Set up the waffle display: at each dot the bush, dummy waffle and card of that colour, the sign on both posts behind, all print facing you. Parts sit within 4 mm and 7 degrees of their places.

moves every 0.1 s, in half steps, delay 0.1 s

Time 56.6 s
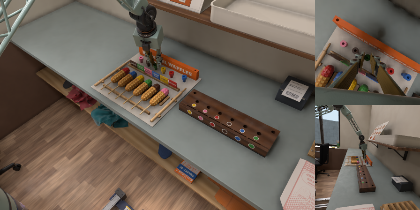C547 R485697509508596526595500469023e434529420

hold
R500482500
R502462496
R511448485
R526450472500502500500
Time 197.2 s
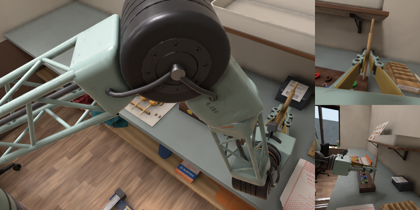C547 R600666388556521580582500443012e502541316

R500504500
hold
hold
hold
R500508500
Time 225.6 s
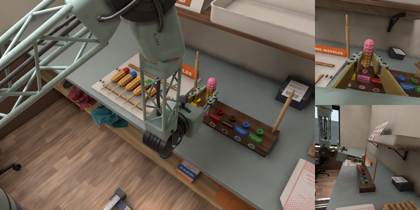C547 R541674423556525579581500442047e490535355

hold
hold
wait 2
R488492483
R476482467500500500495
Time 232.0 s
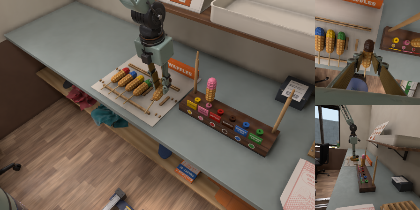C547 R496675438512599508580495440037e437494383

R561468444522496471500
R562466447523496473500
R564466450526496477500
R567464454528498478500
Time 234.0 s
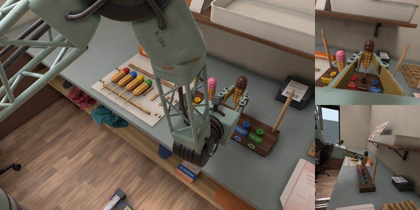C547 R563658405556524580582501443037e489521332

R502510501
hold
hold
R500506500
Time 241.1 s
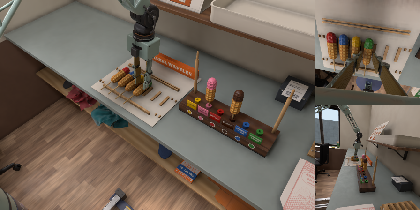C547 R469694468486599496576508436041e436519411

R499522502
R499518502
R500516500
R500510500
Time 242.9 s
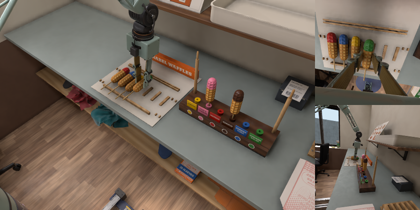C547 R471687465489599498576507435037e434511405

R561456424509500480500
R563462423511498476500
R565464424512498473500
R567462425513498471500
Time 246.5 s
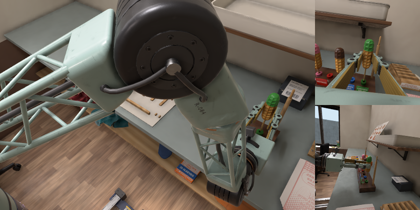C547 R585662387558512581581500442037e502539315

R500508500
R500508500
hold
hold
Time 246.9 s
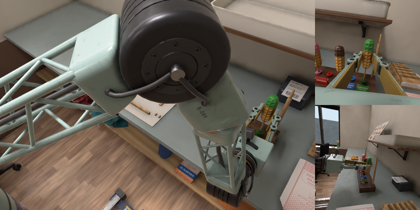C547 R585664387558512581581500442037e502541315

R500500500
hold
R500502500
R500510500
R501520498
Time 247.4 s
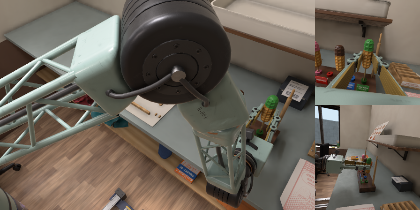C547 R585665387558512581581500442037e503541315

R500528500
R500532500
R500532500
R500526500
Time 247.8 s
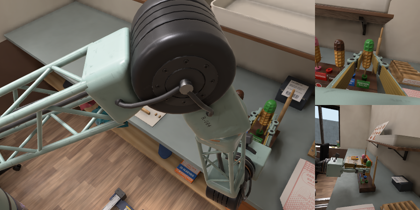C547 R585672387558512581581500442037e505547316

R500516500
R500510500
R500506500
hold
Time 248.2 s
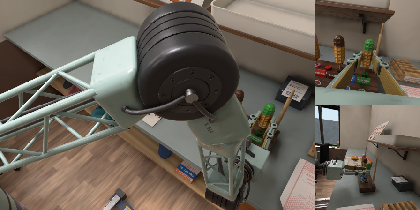C547 R585674387558512581581500442037e506550316

hold
R500500500500500500510
R500500500500500500509
hold
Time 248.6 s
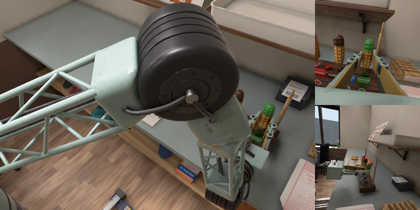C547 R585674387558512581581500442042e506550316

hold
hold
hold
hold
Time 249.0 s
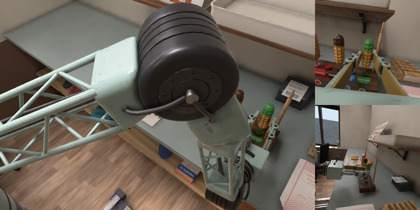C547 R585674387558512581581500442046e506550316

R489494482
R474488466500500500495
R462482458498502504500
R452486471496502509500
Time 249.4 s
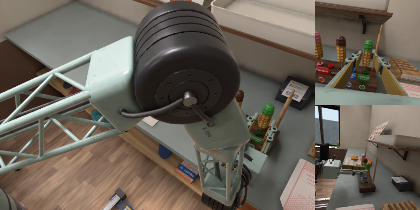C547 R580672381559513580581500441045e505546312

R434490501489502515500
R419500533480500520500
R415504556473500521500
R422506559468500523500
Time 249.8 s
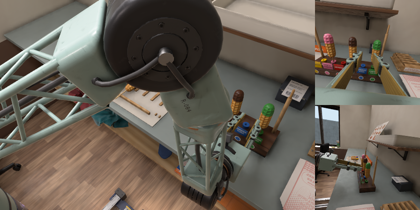C547 R565671386558529576579503439041e496530319

R426506561466500522500
R425506563464500521500
R424508564463500518500
R423508568463500518500
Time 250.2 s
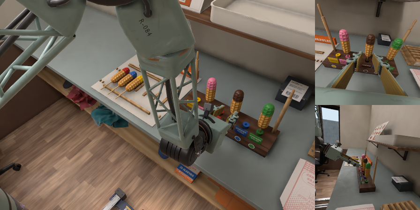C547 R549673399553554566579499438041e481512337

R420508569463500518500
R417506570463498518500
R417506570463498518500
R417506570466500517500
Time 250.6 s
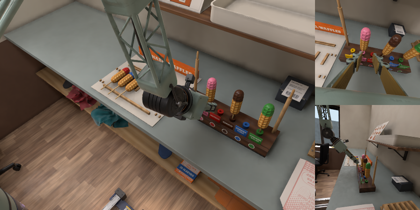C547 R532675413544574550579494440041e463499355

R417506572468502518500
R417506572469502519500
R417508572471500520500
R417508570472500518500
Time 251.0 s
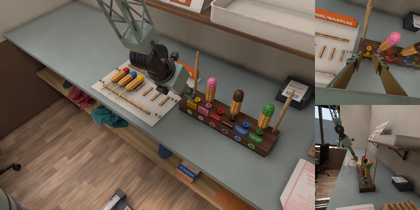C547 R515676429534589532580491441041e447494372

R417508570474502519500
R416510569475504521500
R414512568477504522500
R415510571480504524500
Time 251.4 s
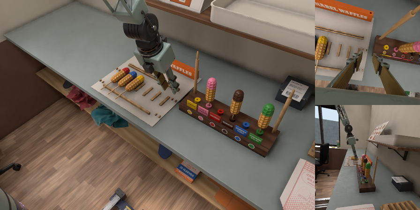C547 R500677442522596516580491440041e438495383

R417508572479506526500
R417510570480506528500
R417510570482506529500
R418510568486506531500
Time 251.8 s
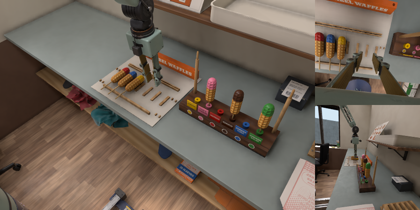C547 R479679459503600498577497437041e431504401

R420514569486504531500
R424522566489502530500
R437528557492500523500
R452534542496500518500
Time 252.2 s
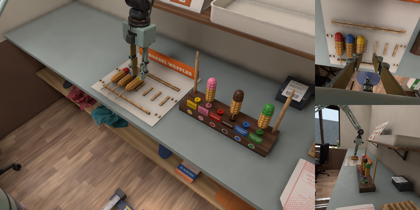C547 R463682473484598487576504435041e430517414

R473534525499500511500
R491532511501500507500
R497518501
hold
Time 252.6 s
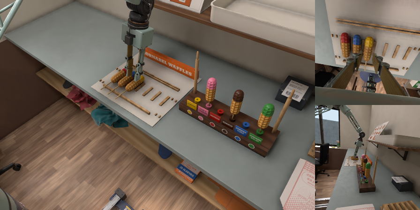C547 R459688477479597486576507436041e431524418

hold
R502500501
hold
hold
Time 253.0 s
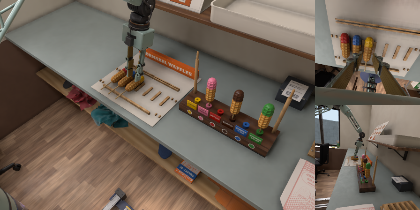C547 R459688477479597487576508435041e431523418

R499512502
R499524502
R499532502
R497530501
R497528501
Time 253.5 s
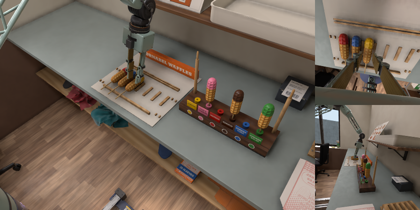C547 R459693477478597486576508435041e432527420

R499524502
R500518500
R500514500
R500508500
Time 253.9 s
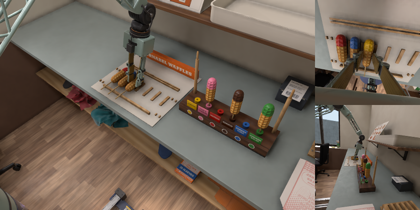C547 R459698477478597486576508435041e433530421

R499504502
hold
R500502500500500500492
hold
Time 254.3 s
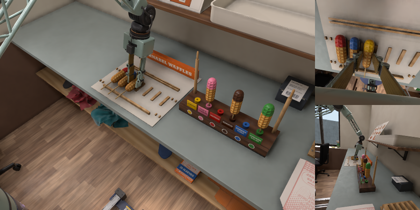C547 R459699477479597487576508435041e433530422

hold
hold
hold
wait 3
R501482498
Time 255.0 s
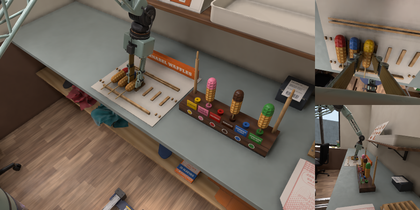C547 R459699477478597487576508435037e433530422

R503464497
R507442494503500497500
R512434492506500492500
R528434482511498485500
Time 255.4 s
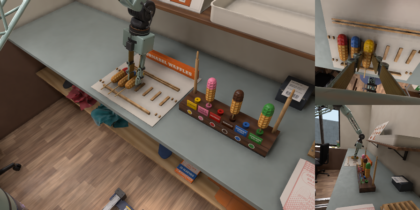C547 R460690476480597489576508436037e431521417

R545446474519498478500
R552460469522498475500
R550466468523498473500
R551472470522498471500
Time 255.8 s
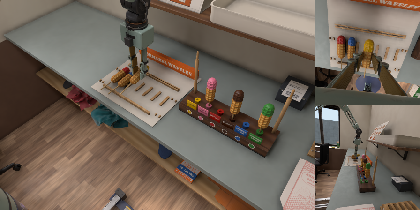C547 R469680471496600503578505437037e428504404

R551472470522498471500
R551472470523498473500
R552472469525498474500
R553470467525496474500
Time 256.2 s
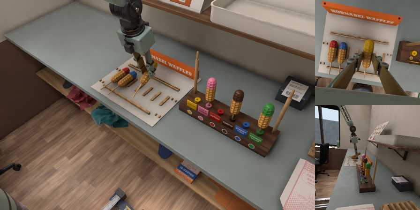C547 R480674464516597521579500439037e426494393

R552470469524498476500
R553468469524498476500
R560468466526498477500
R560468464528500478500
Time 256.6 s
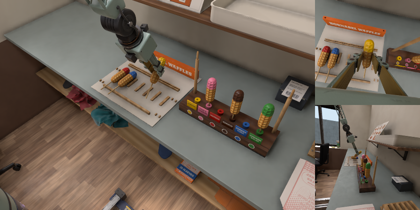C547 R491667458533586539580496441037e429489383

R556470468528500478500
R557470467529500476500
R558470465529500476500
R558472465530502478500
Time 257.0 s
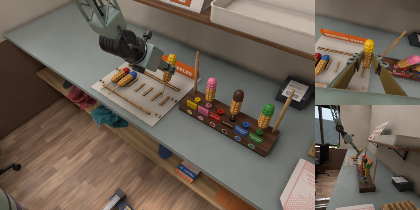C547 R503660450545570555580495441037e438490376

R558476465530502478500
R560478466531502479500
R561482466534502478500
R563488463533504480500
